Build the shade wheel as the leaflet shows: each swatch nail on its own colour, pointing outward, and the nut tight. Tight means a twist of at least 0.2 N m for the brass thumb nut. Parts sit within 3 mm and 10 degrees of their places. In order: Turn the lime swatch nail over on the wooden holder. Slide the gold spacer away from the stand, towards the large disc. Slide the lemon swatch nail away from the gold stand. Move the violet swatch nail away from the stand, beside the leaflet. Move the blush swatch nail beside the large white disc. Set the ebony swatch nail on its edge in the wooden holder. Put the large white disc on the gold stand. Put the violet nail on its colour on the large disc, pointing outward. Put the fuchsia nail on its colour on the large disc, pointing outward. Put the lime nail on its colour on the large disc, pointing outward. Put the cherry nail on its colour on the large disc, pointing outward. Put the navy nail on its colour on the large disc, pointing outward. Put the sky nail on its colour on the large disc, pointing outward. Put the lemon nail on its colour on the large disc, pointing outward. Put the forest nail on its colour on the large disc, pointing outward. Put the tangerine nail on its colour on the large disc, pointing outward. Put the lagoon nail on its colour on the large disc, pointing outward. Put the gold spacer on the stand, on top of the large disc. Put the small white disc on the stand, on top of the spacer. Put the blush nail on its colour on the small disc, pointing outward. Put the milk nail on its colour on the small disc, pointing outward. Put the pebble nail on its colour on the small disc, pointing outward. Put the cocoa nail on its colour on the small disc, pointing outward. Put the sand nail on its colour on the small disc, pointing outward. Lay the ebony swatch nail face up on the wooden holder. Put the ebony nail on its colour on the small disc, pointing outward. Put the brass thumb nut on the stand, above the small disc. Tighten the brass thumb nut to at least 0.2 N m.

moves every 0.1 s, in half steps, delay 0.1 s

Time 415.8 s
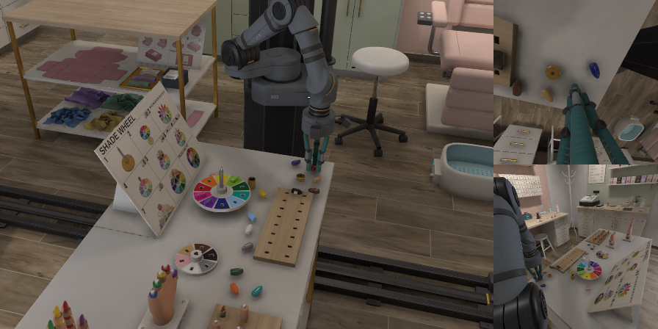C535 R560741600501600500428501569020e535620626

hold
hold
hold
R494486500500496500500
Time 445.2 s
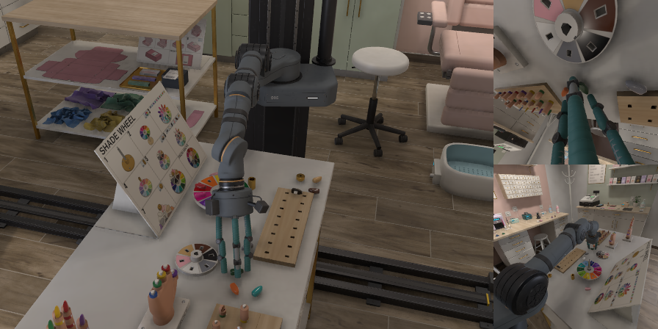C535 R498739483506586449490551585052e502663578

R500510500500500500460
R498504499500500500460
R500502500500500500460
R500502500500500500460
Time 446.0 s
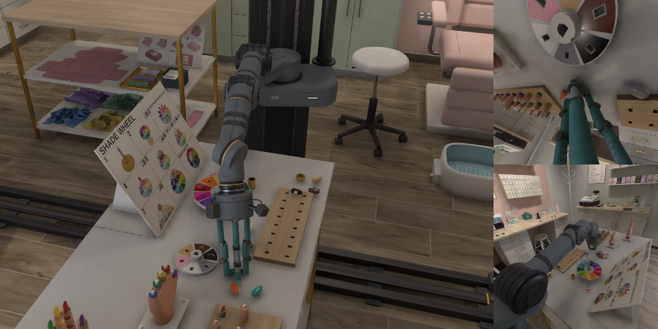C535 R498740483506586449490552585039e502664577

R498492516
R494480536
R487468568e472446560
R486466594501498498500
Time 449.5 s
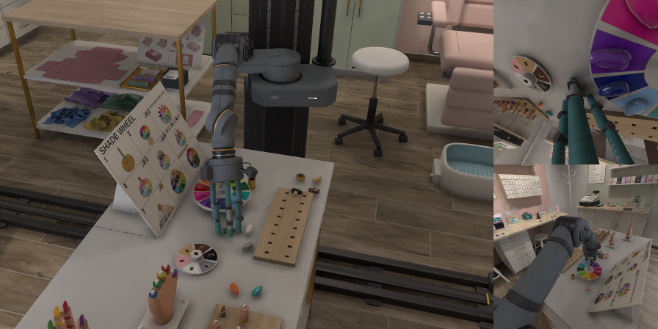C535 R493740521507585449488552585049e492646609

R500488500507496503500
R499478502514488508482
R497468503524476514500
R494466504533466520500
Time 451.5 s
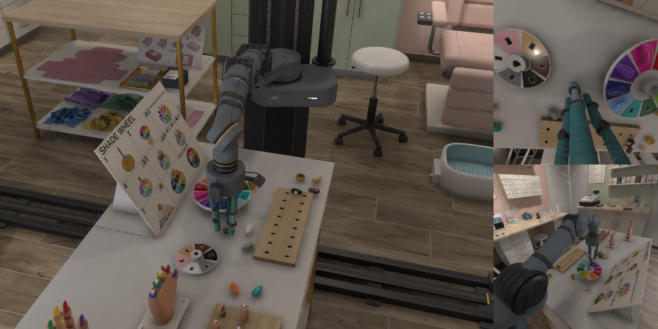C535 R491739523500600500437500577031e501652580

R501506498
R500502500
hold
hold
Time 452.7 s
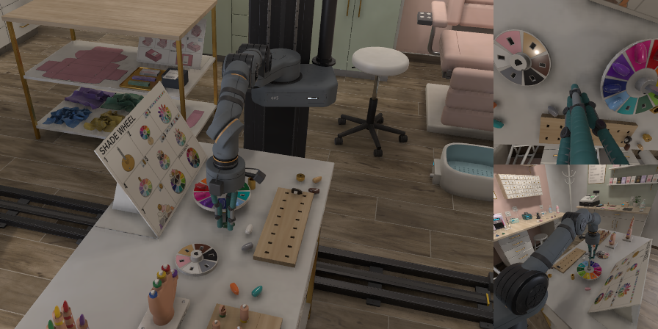C535 R492732526499600499435500576019e501643585

R525446614503486499500e493410598
R531468627503482499500
R533492626503482497500
R528514606505486498500
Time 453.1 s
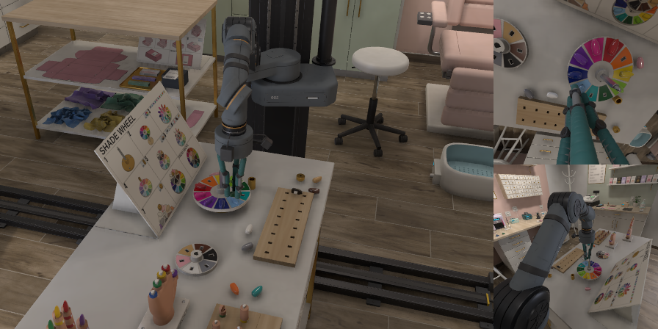C535 R497722549499600498427501569019e500625607

R520524584505490498500
R511526548503494499500
R504522517
R502514501
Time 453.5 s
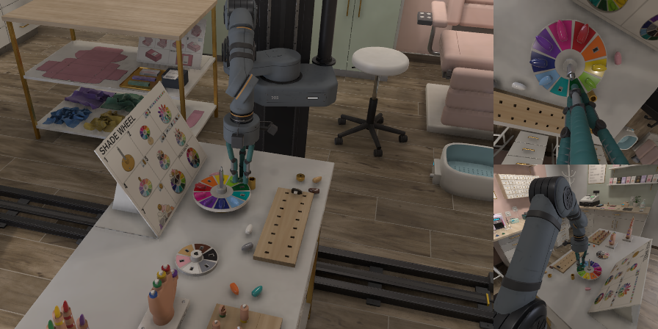C535 R501727564500600499423500564019e500622614

R501506498
hold
hold
R498500499
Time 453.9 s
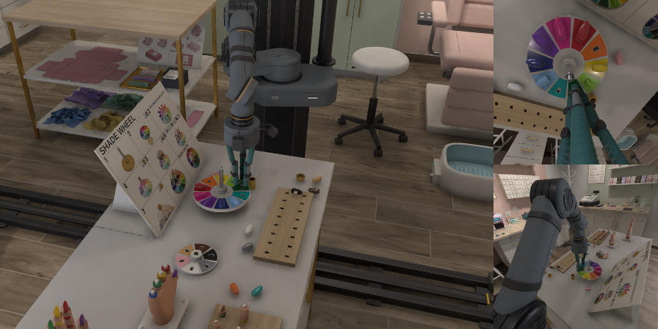C535 R501728564500600500423500564019e500622614

R499504497500502500500
R500506496
R499510497500502500500
R498512499
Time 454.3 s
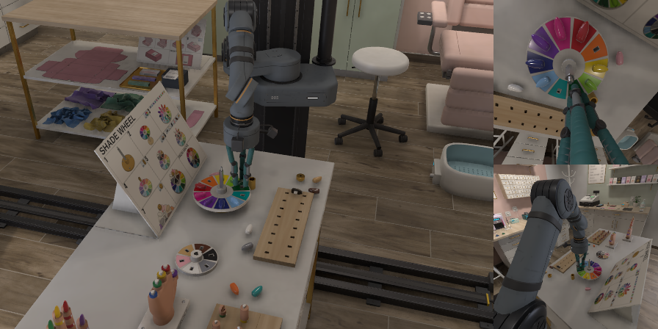C535 R501729563500600500424500564019e500623613

R500512500
R502510501
R500510500
R500506500
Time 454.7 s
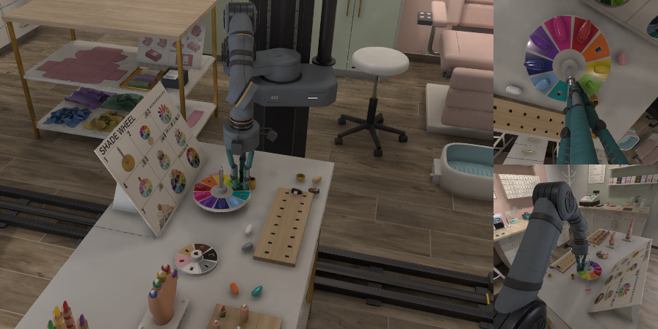C535 R501731563500600500424500565019e500624612

R500502500
hold
hold
R500502500503500499510
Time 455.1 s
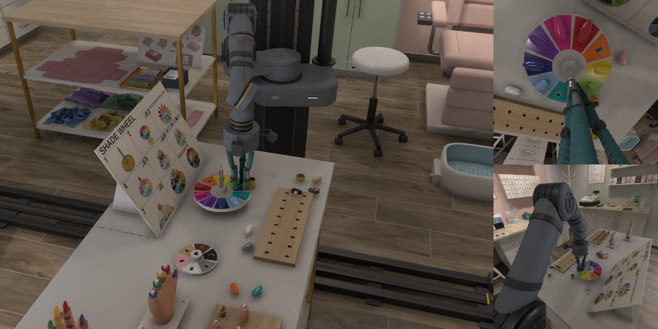C535 R501732563500600500424500565019e500624612

hold
R500502500500500500500
hold
R498494499
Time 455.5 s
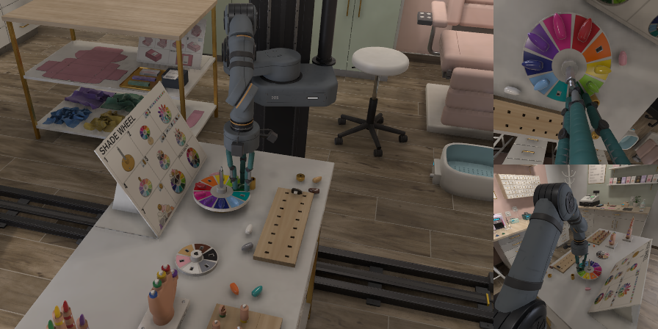C535 R501732563500600500424500565028e500625611

R499480497
R499464487496494498503
R499450470493484497500
R497452438486470497500
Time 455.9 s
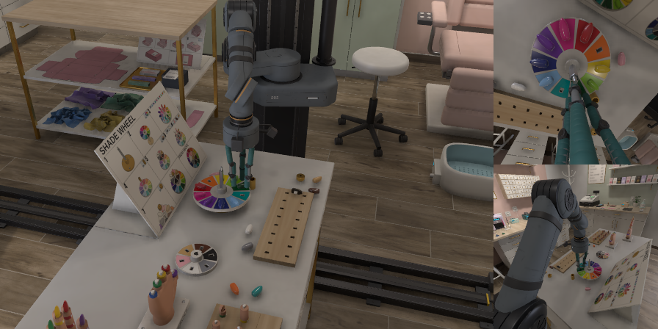C535 R500725560501600497420503561032e500622613

R497466402477454497500
R495482375470442499500e489530469
R495492364465438501500e485544462
R494498360461436506500
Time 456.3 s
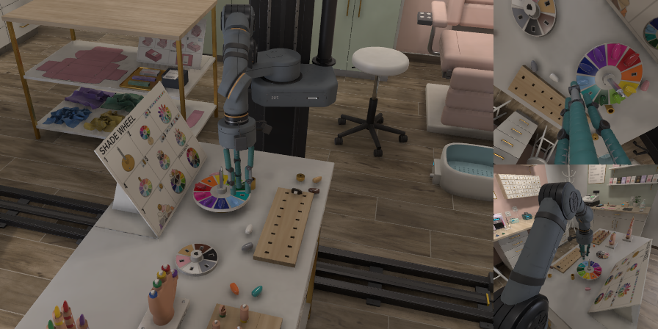C535 R500720536507598480404512524032e498627606

R494498355458434509500
R494500355456436512500
R493498357455440516500
R493506357453442520500
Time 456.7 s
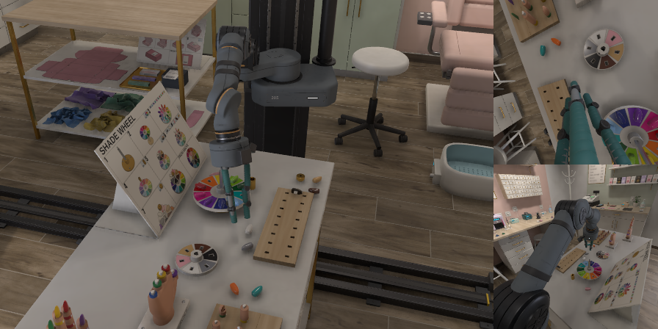C535 R498719506514589457403503475032e495639595

R493522357452444524500
R493542368455450525500
R493556383458458524500
R496558414466470519500
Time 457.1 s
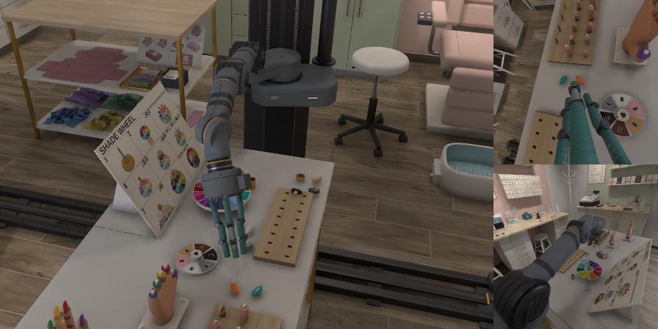C535 R497727478520576438421475443032e494663581

R496548451480484511500
R496530477489494506500
R497514490
hold
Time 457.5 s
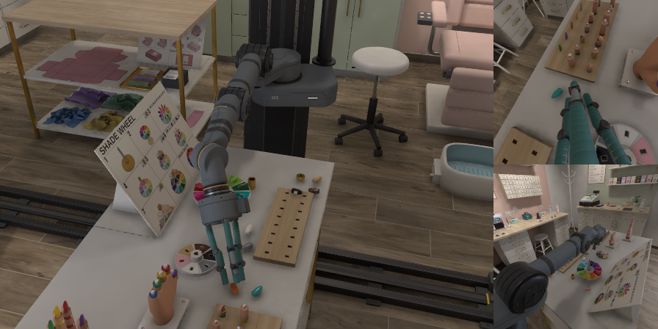C535 R497734472521571433428465440032e495674578

hold
hold
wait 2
R498502499
hold
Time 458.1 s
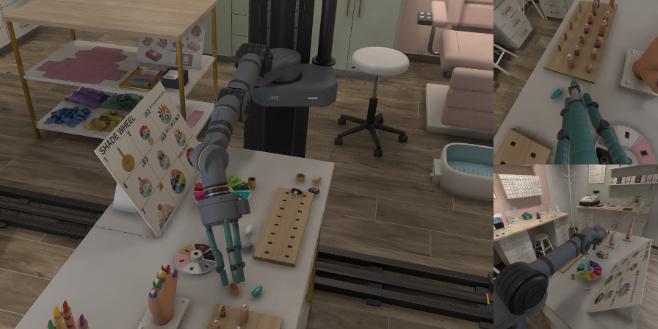C535 R497734472521571433428465441032e495674578

hold
hold
R502508501500502500500
R501518503500506500500
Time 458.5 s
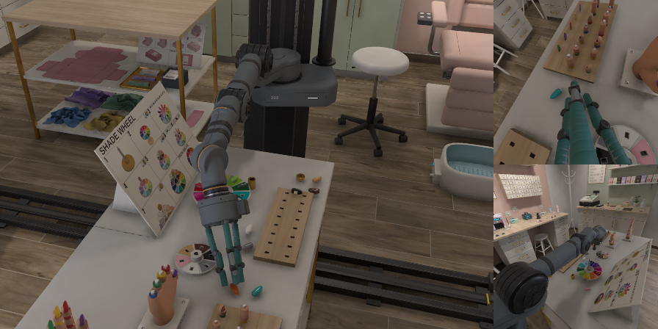C535 R497735471520571432427465441032e496675578

R498522504
R499520502500502500468
R500514500
R503508499
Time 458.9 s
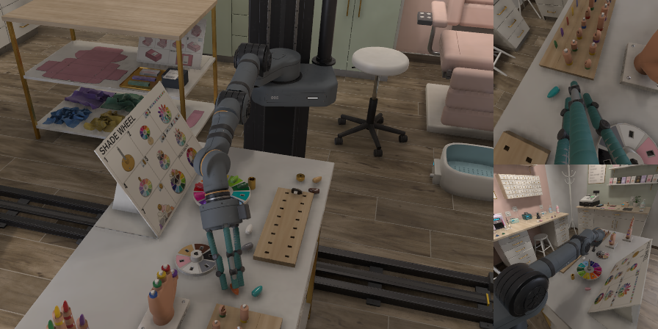C535 R497739472519571432426465443027e496677579

hold
hold
hold
hold
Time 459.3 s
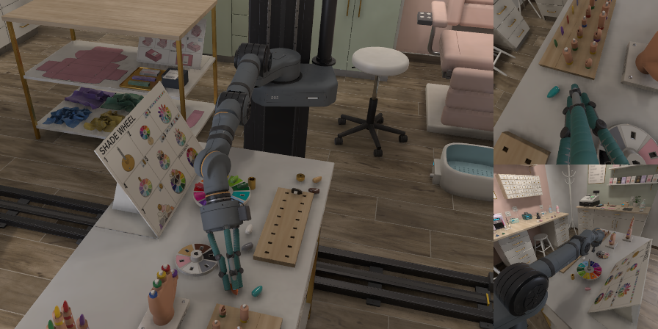C535 R497739472519571432426465443019e496677579

hold
hold
R498492510500496500500
R494484526502490501500
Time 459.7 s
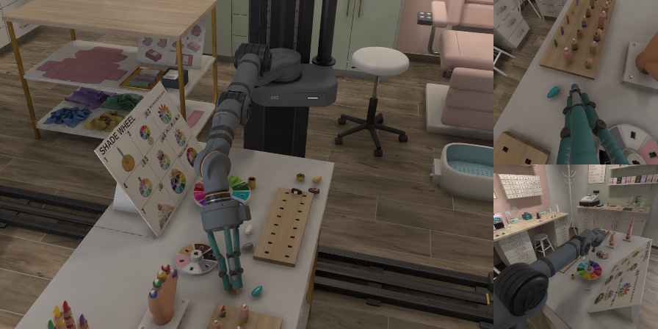C535 R497739472519571432427465442019e495677579

R483478562504478502500e455486547
R477478599504466502500
R471484624504458500500
R475492632505452498500
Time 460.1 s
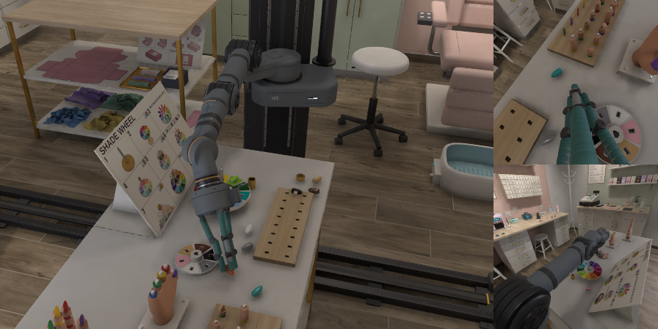C535 R492735491531573439441464428019e484673592

R477500631502450496500
R476502628500452494500
R476508611499460493500
R483514586498468495500
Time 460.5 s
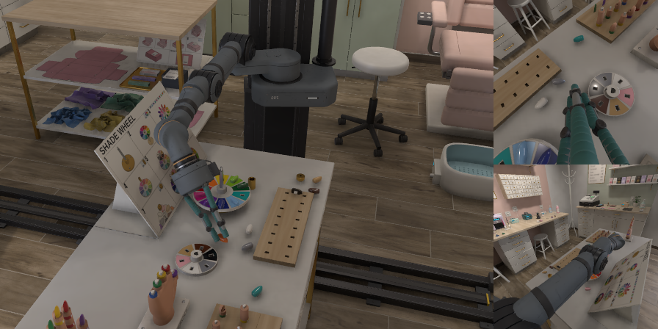C535 R486735517550571451466464413019e471673607

R493518549502480496500
R499516519
R503512503
R502506501
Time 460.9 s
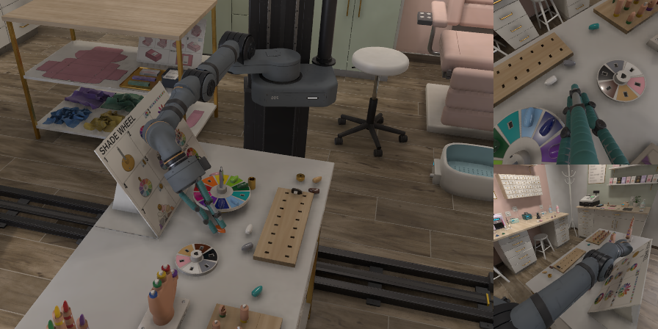C535 R486738523555571456473465410019e468674609

hold
hold
hold
R500504500
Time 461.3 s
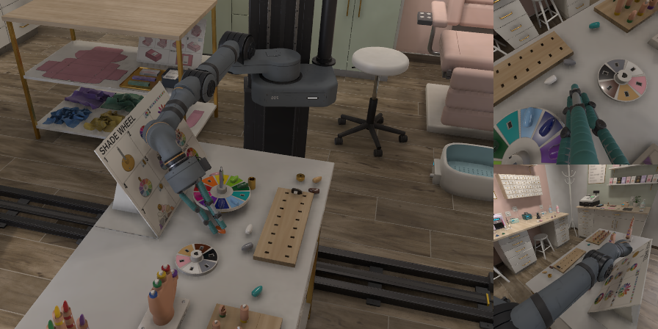C535 R485738523555571456473465410019e468674609

R500510500
R500512500
R500508500
R500500500
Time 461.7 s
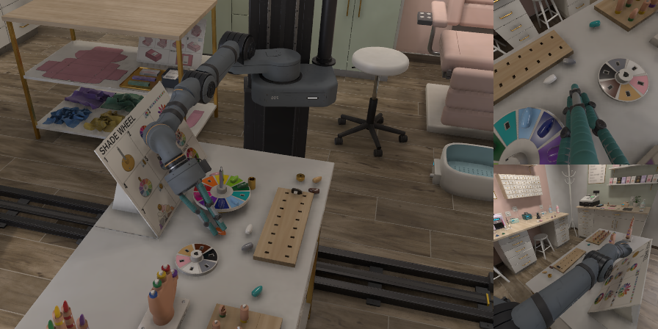C535 R486740523555571456473465410019e468675608

hold
hold
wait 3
R498500499500500500512
hold
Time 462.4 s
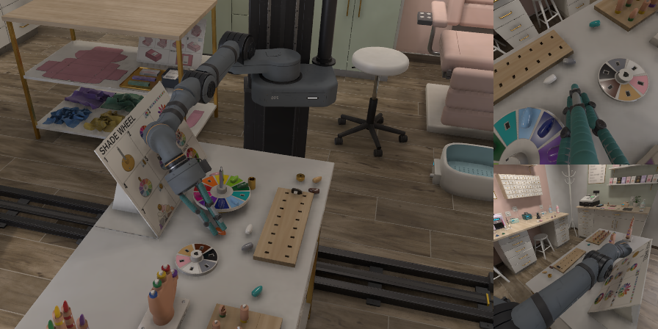C535 R486740523555571456473465410020e468675608

hold
hold
R500498500
R500490500
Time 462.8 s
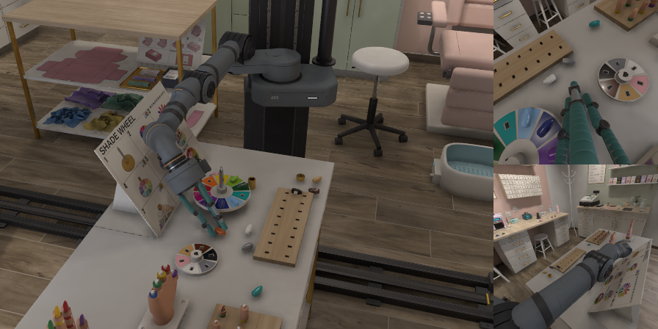C535 R485740523555571456473465410031e468675608

R500482500499500502500
R500476500500500504500
R503476499505498509500
R505486498510496517500
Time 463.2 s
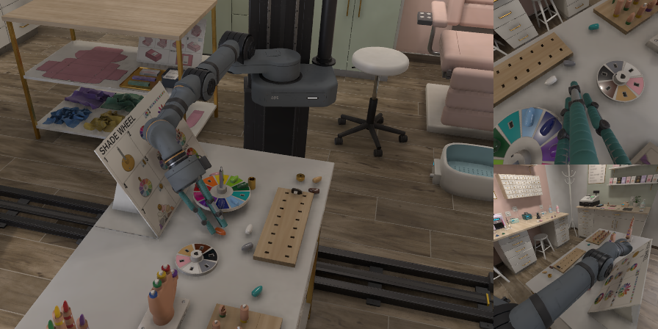C535 R485735523553573457474465410031e469671608

R506498496517494526500
R506504496521492532500
R507504494523492535500
R507502494522492537500
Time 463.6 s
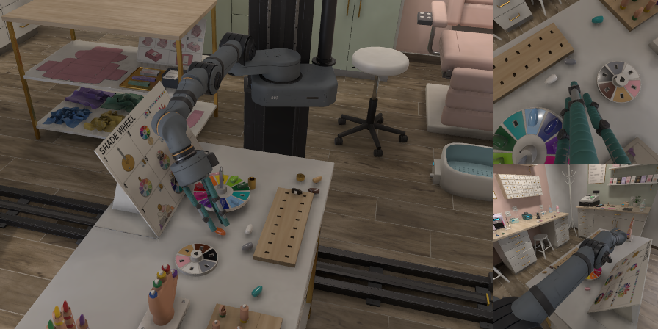C535 R487735523540586469485473405031e477663600

R506500496524492538500
R506502496525492538500
R506504496526492537500
R504502495524492531500
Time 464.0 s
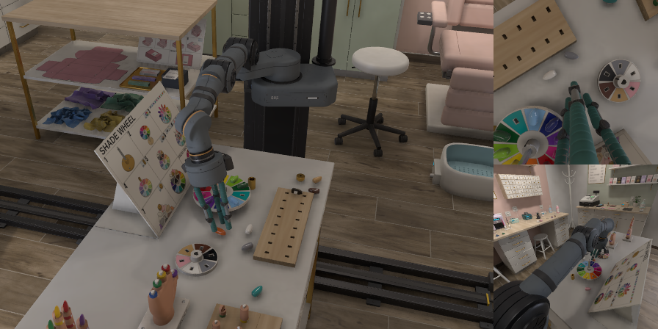C535 R488735522517598486496487401031e490658587

R503502497519492527500
R503500499514494519500
R502500501509498510500
hold
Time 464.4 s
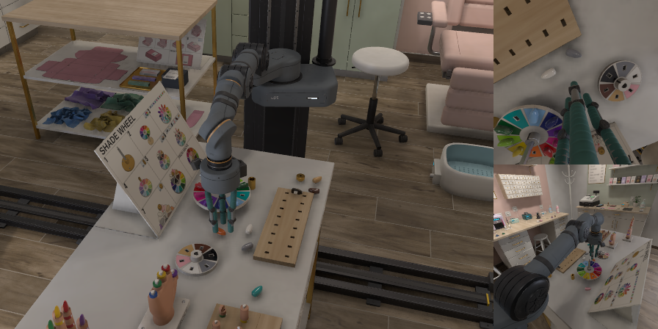C535 R489735521501600499502499400031e499658579

hold
hold
hold
hold
hold
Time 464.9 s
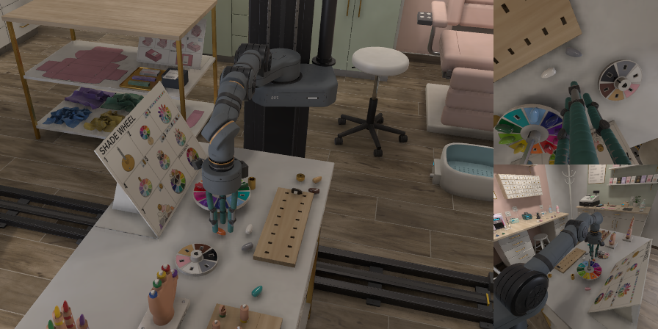C535 R489735521500600500502500400031e499658579

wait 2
R499510502499504502500
R498520504499508502500
R497524503
R497520501500502500469
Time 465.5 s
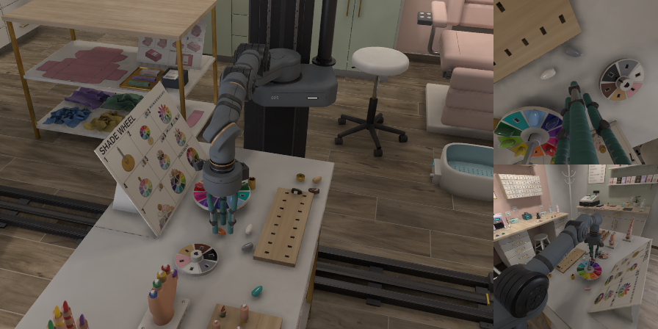C535 R488738522499600500498500400031e499659580

R500514500
hold
hold
hold
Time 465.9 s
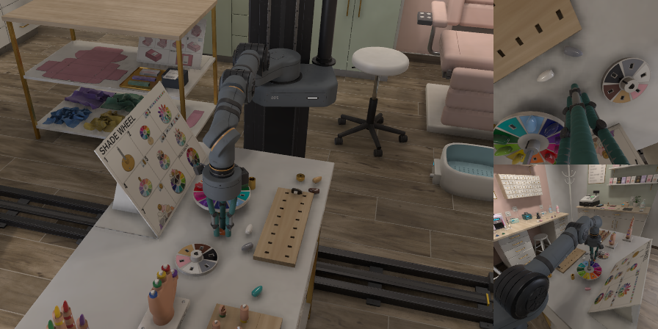C535 R488740522499600500498500400020e499660580

hold
hold
hold
hold
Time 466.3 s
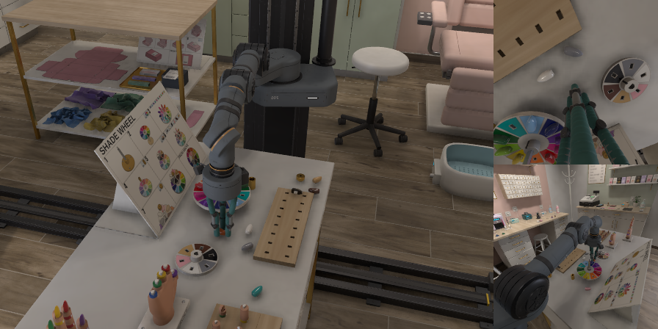C535 R488740522499600500498500400019e499660580

Re503486499
Re506472496
Re508468490
Re510468491
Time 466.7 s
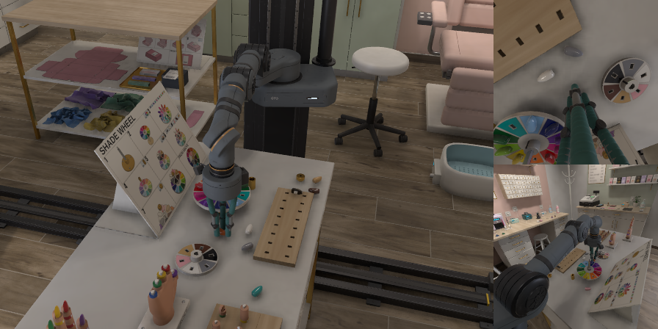C535 R488741522500600500498500400019e500656579

R500500500500500500500e510474491
R497492501500502500500e509476495
R497478503500508500500e504476502
R489458511500524500500e497464512
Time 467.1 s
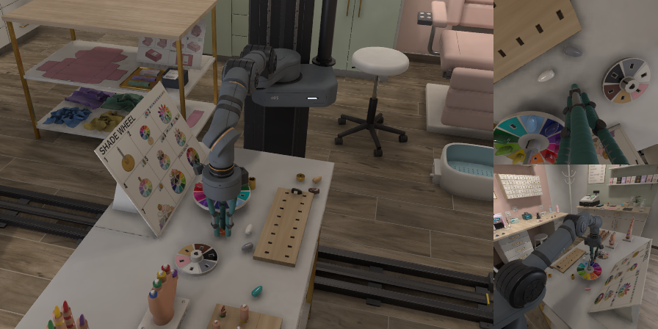C535 R488739522500600500497500400019e501650578

R479438524500550500500e489450521
R471430536500576500500
R467432545500596500500
R467450549503608499500
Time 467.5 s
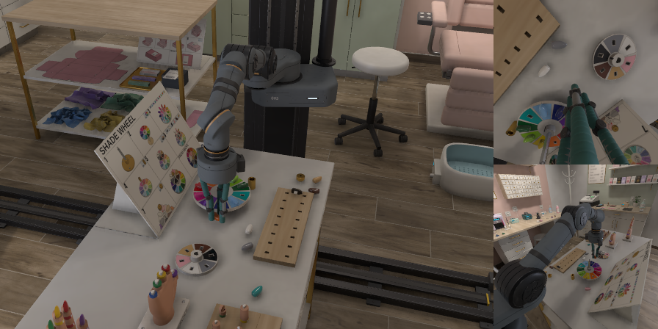C535 R483726527499600499455498411019e498637585

R468476552503612499500
R471496555503612499500
R476500555500612500500
R479498556500614500500
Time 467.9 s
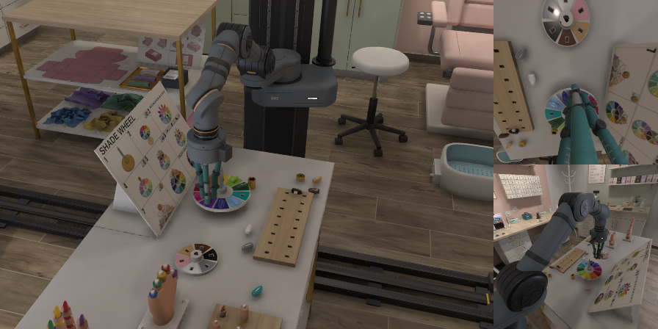C535 R477722539500600500404500473019e495628593

R483500558500614500500
R487500558500612500500
R492500557500612500500
R496500559501612498500
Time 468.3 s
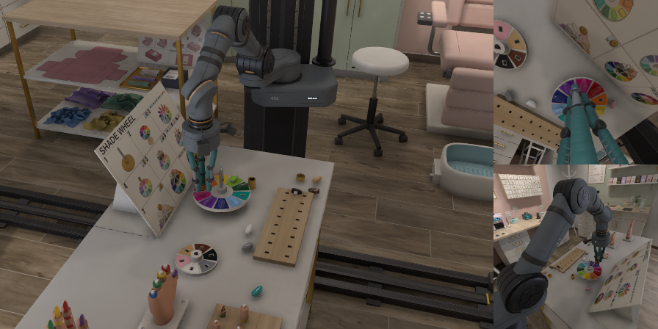C535 R473722552499600499422500563019e494619601

R499500560501614498500e498470536
R504500560502612501500e500472537
R506502561502610501500e508472533
R508508555501598498500
